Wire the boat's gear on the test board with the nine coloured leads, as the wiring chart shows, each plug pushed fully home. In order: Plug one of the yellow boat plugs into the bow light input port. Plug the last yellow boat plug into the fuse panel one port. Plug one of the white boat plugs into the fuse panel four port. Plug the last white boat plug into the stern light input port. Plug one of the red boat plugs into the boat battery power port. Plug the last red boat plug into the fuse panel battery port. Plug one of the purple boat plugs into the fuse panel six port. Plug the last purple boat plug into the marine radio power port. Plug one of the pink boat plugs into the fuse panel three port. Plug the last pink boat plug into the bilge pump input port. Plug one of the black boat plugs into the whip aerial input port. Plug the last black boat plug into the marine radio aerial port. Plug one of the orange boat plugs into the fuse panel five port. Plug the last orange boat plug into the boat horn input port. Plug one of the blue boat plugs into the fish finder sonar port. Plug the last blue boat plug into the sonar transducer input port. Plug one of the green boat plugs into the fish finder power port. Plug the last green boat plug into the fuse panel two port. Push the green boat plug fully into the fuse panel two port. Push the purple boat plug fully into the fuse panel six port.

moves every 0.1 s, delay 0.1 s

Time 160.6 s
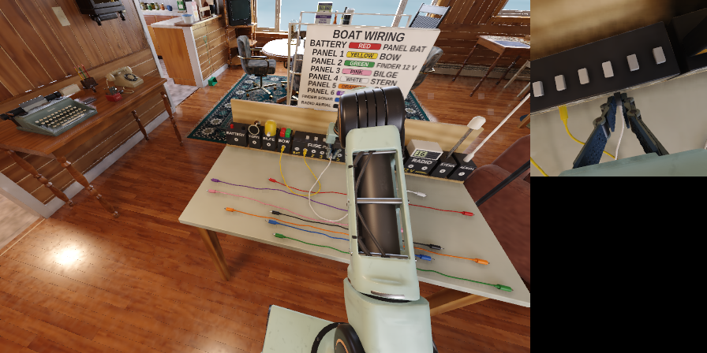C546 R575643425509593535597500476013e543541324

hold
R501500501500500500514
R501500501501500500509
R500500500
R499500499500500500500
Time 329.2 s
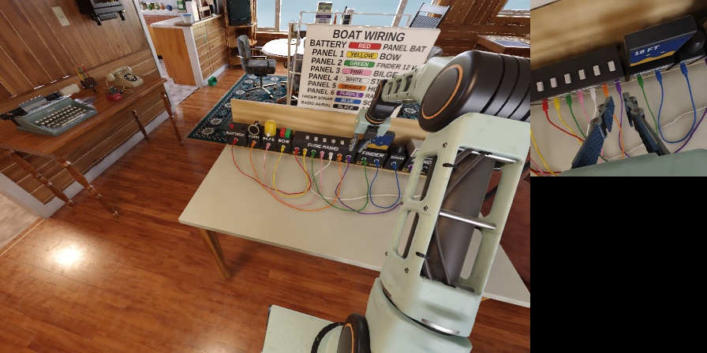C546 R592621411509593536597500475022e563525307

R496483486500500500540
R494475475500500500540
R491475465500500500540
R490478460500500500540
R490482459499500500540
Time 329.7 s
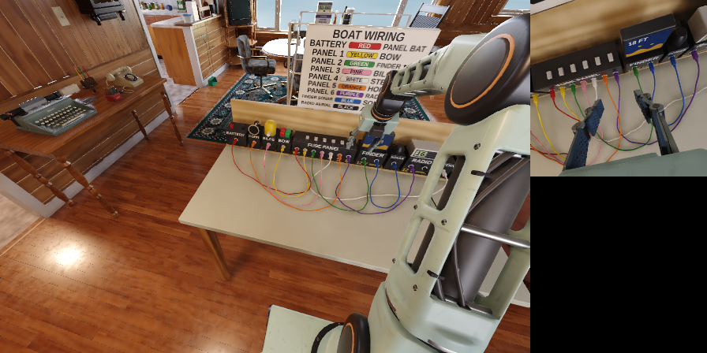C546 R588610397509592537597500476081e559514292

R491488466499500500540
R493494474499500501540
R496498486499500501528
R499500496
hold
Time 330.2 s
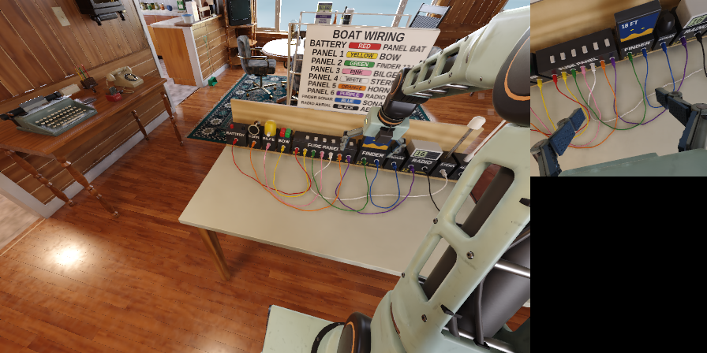C546 R585607385509593536597500476138e555508282

hold
hold
hold
hold
hold
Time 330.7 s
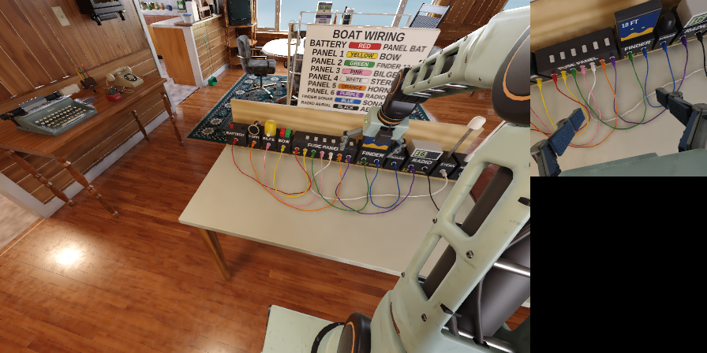C546 R585607385509593536597500476138e555508282

hold
hold
hold
hold
hold
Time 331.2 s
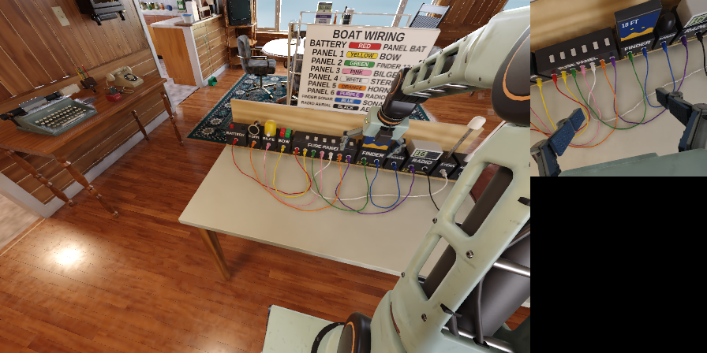C546 R585607385509593536597500476138e555508282

done
